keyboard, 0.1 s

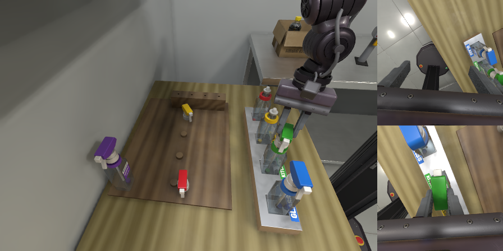R 247 352 333, -7 98 -16, -90 0 43, 25. L 363 177 52, 0 100 0, -74 0 67, 110. Base. Camera 562, -1 70 71, 100 2 0

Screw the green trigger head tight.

R> x25
